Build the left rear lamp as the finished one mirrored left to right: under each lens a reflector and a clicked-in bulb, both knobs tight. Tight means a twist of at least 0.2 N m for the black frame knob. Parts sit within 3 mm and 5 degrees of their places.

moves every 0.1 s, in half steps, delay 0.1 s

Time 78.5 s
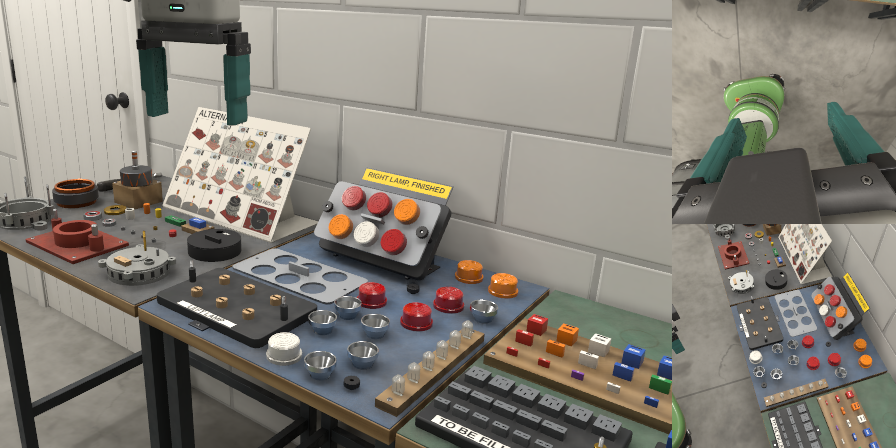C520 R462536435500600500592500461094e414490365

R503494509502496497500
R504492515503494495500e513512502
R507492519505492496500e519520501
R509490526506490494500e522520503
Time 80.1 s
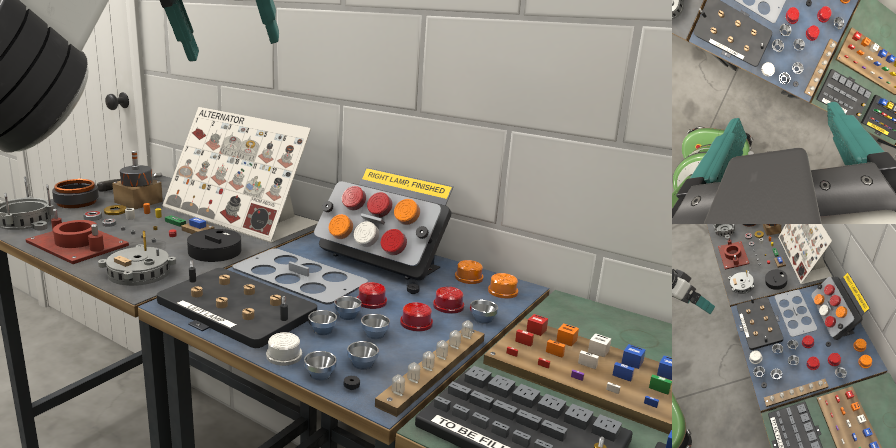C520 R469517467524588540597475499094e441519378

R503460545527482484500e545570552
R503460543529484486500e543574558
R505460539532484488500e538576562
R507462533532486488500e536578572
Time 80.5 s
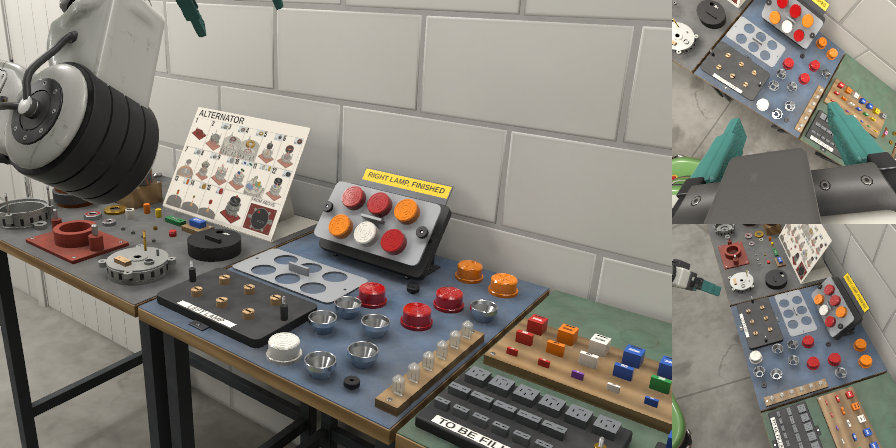C520 R470508476526574561593464504094e450534390

R509466526534490489500e530584578
R515470517536492490500e520584578
R524474507537496491500e512586580
R536476493538502489500e505586583
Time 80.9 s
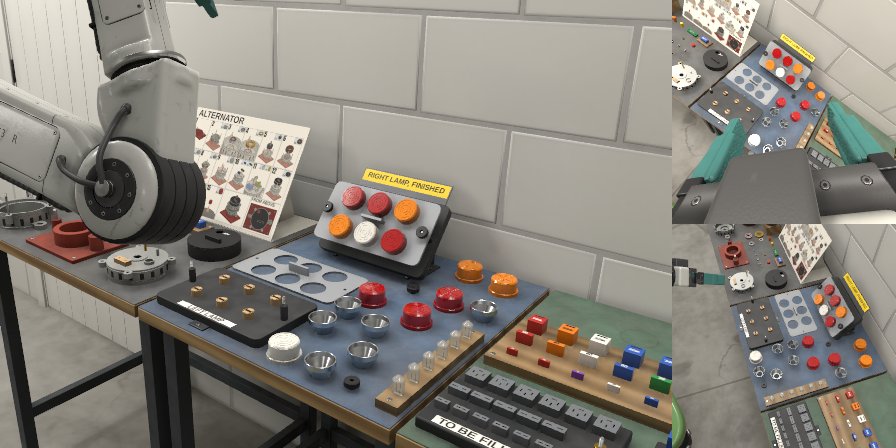C520 R473502480527554580590456499094e455552406

R547482476538510487500e497584584
R558488460536516486500e489578582
R567492443532522481500e485568577
R574494429527530474500e486554575
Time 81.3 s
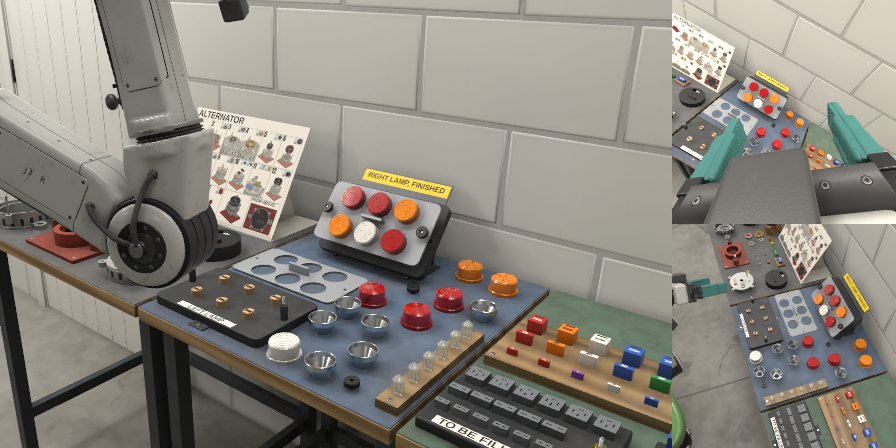C520 R485499472540527587583449478094e454568424

R574496422519536472500e489540577
R568496420511540469500e493524579
R557494425503542466500e499510581
R548496431495542468500e503500586
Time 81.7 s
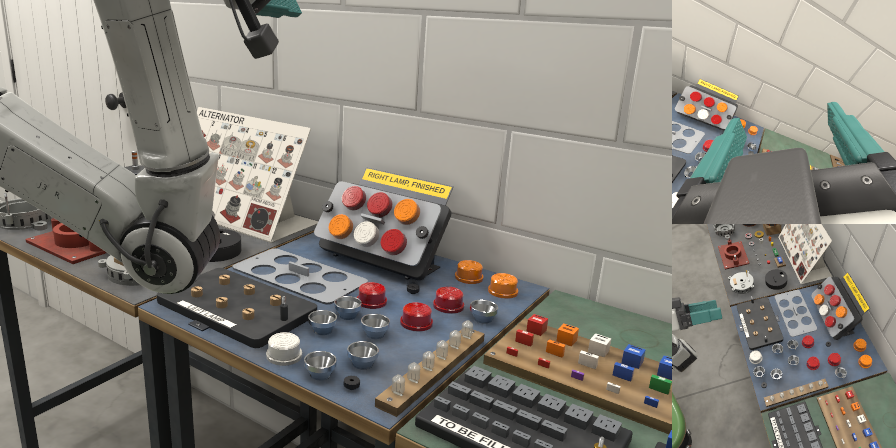C520 R500499455567507574560436452094e452575440

R539502437490542472500e502492588
R532512442487542477500e498488590
R524526446484540484500e494486592
R518544452483538493500e490484594
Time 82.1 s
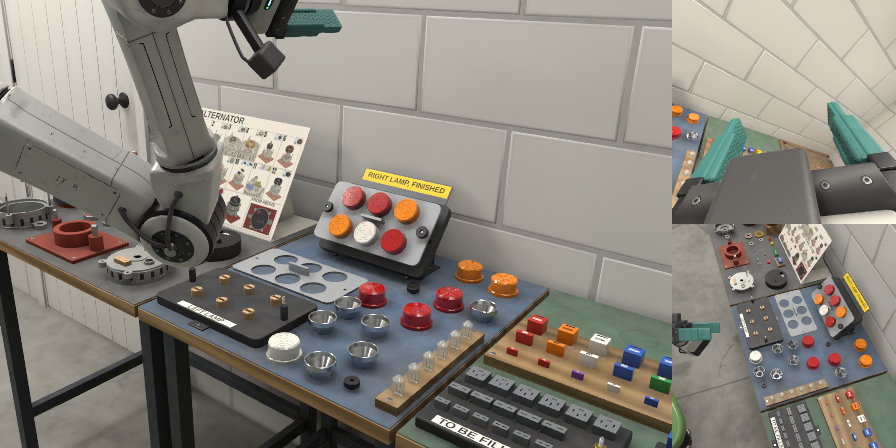C520 R507502442586500552533423445094e451573459

R510562456480536501500e483484594
R503582463476534511500e477486593
R492596476476530518500e469484593
R482610491476522525500e462484593
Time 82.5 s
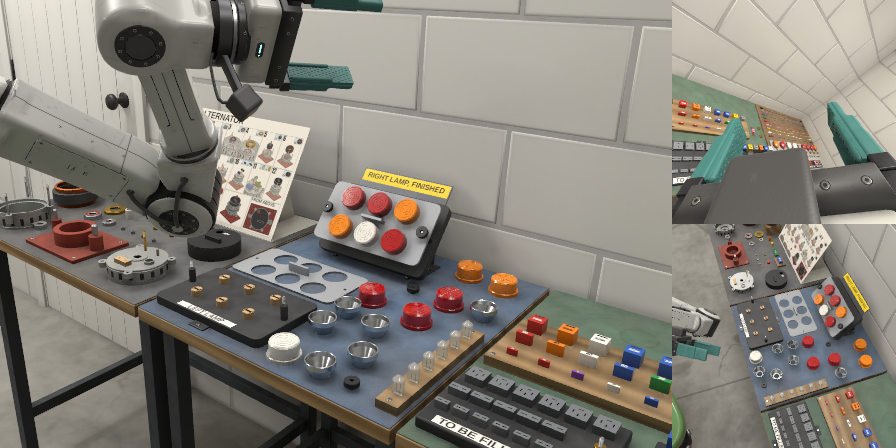C520 R507520435595512529526417451094e446571479

R473616508478516533500e456484588
R465616527482510538500e449482587
R461612548488502540500e445482586
R458600566495498540500e438480582
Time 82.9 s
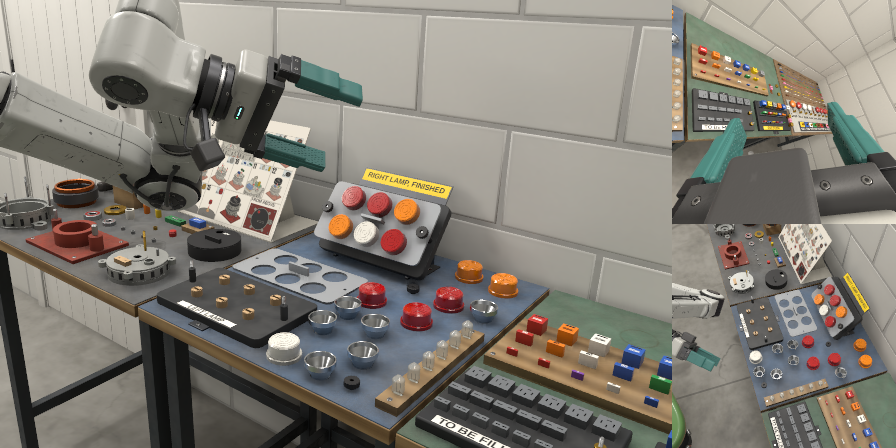C520 R500545440590539520544420459094e435568498

R458586580502496540500e435480577
R457572594509496540500e428478572
R456560603512496539500e426474568
R455550607513498538500e420476562
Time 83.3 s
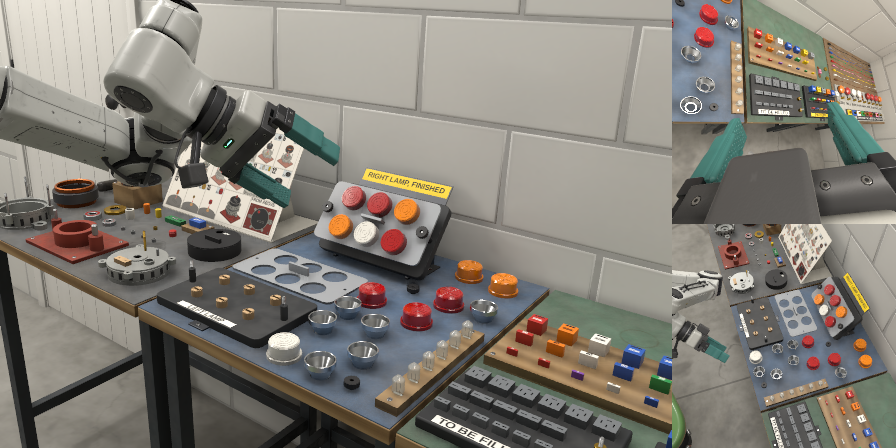C520 R491562460575562525566438457094e419564514

R451546606514498536500e417478555
R446540603513498535500e416480550
R439536599508500534500e413478543
R433534593505500532500e411476537
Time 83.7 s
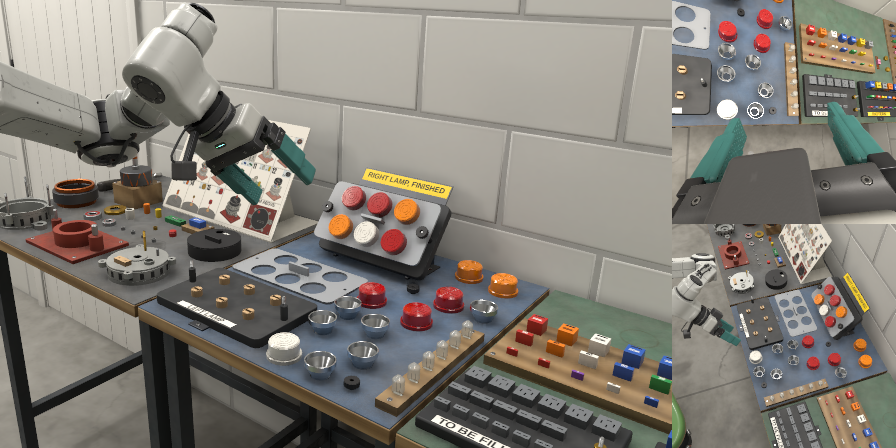C520 R480571482556576531579461453094e401559525

R430530588503498531500e412478530
R425528580501498532500e415480523
R423526572497498529500e414480517
R421524565494500527500e413478512
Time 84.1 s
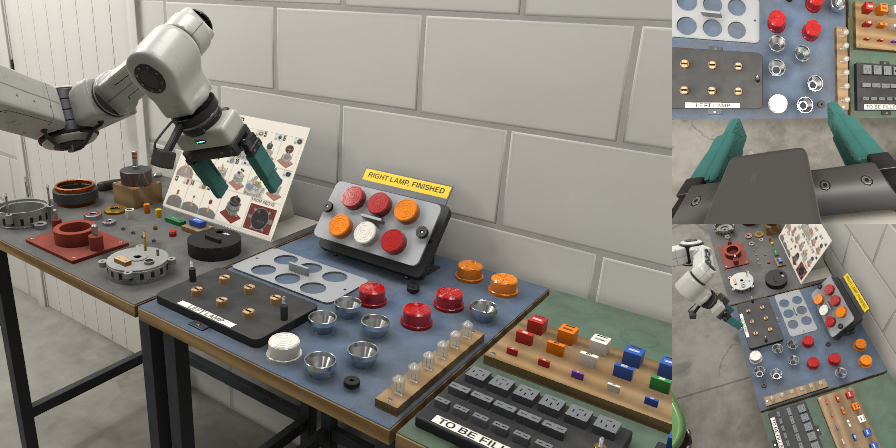C520 R464577500538587532586480454094e381555530

R422520559492498526500e417480509
R422518552492498523500e421482503
R422514544491498521500e425482498
R424512538489498519500e426482496
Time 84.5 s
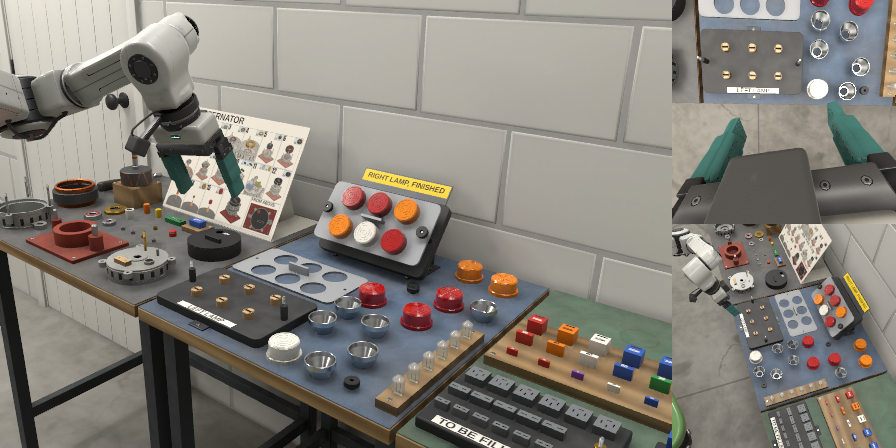C520 R447581511522594527589492455094e363551531

R426512532488498518500e431484492
R429510527487498516500e433484489
R434508523488498514500e438488488
R439506519488496511500e444484487
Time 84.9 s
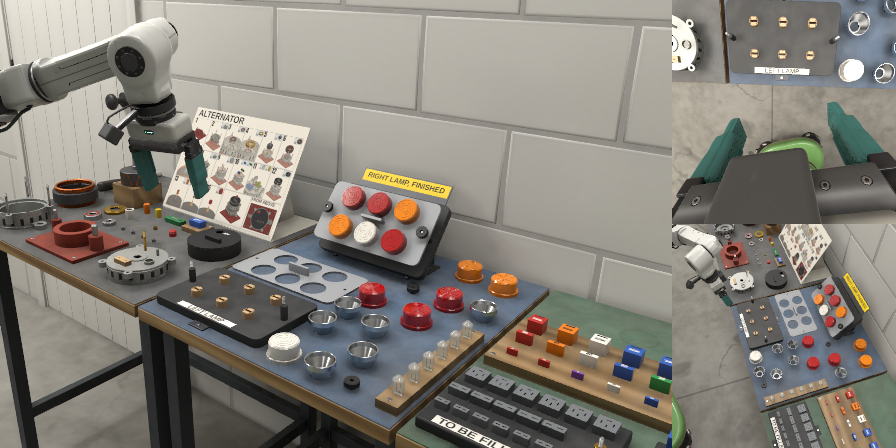C520 R432583517511598518590498457094e349548529

R441504516489496509500e445486485
R443502513489498509500e448488484
R450502507488498507500e456490483
R455502506489498505500e461488483
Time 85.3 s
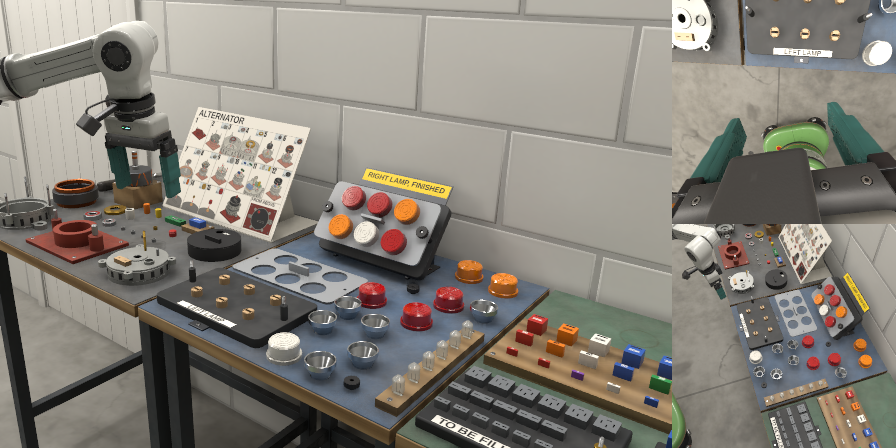C520 R420584520504599510591500459094e338545525

R460502507489498505500e462490484
R465502506492498504500e468492486
R470500502493498503500e473494487
R476500501493498503500e481498489
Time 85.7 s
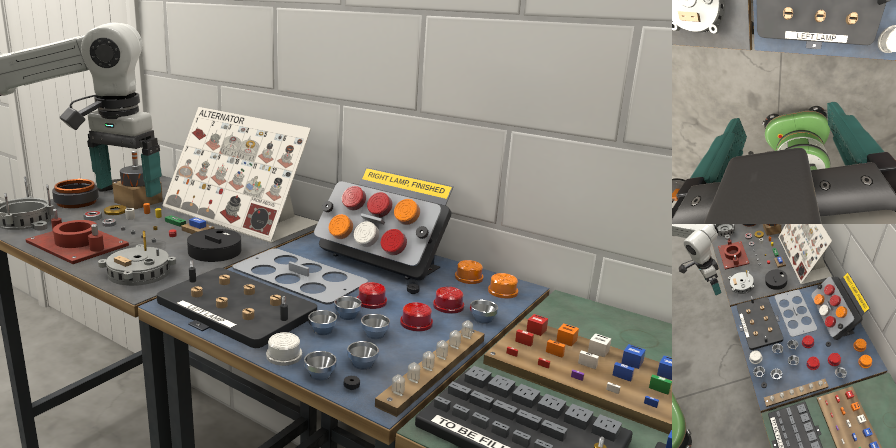C520 R412585521501600504592500460094e330543522

R480500501493498503500e484498492
R483500501e486494493
R487498501497498501500
R493498500
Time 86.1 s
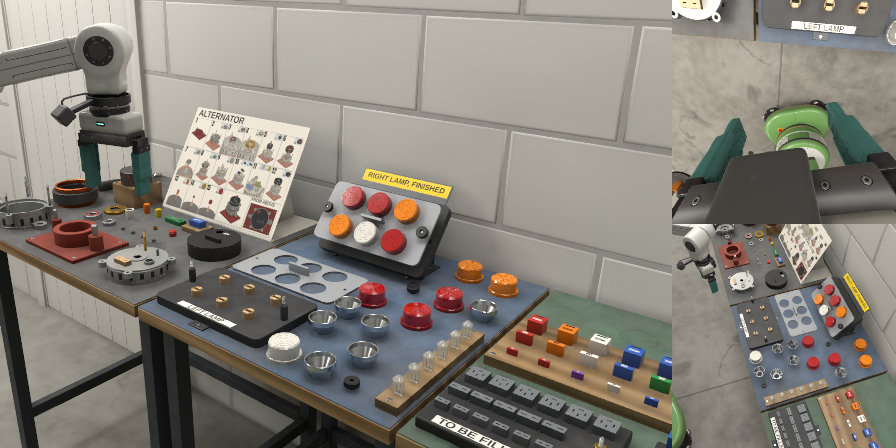C520 R408585522500600500592500461094e327543520

hold
hold
hold
B501499500
B504496498
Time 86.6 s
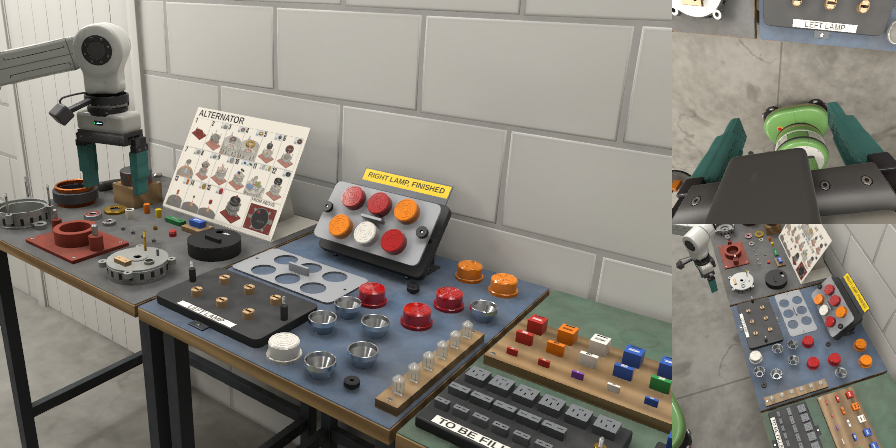C520 R408585522500600500592500461094e327543520

B508490494
B513484491
B518479488
B523474486
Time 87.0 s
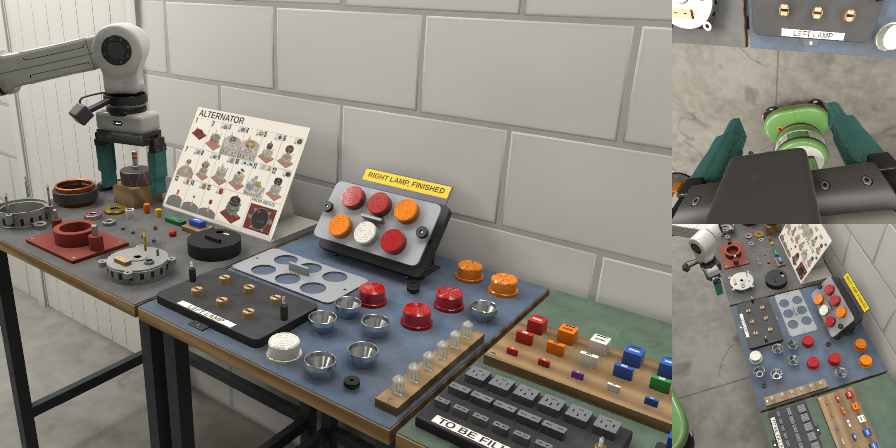C520 R420585523500600500591500459094e339543523

B526469483
B529465481
B532461479
B535459477
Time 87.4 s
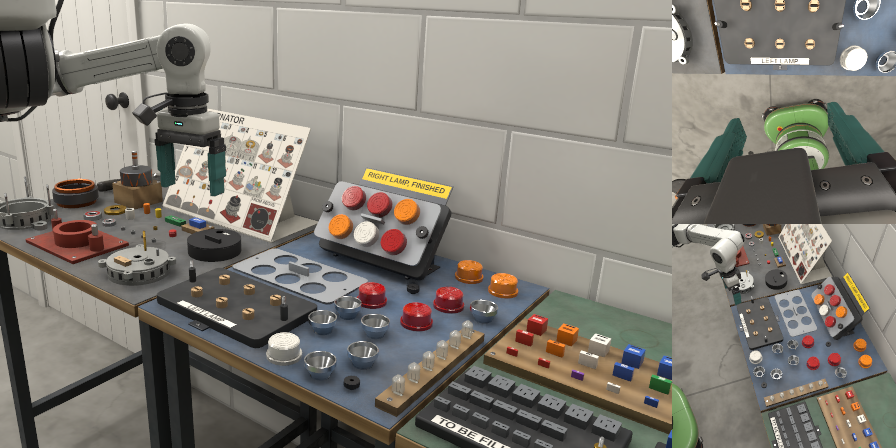C520 R448585524500600500589500454094e368543529

B536457476
R500500500 B537455476
B537455476
B537456476
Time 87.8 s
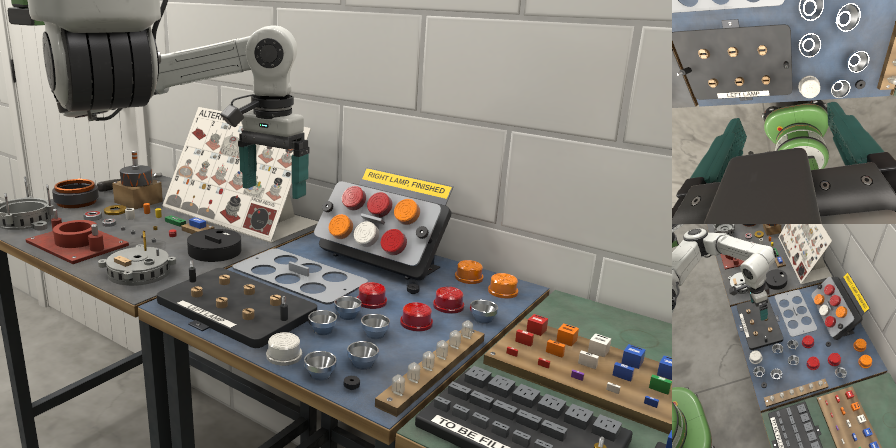C520 R485585522500600500585500447094e404543534

B536457476
B534458477
B532461479
B530465481
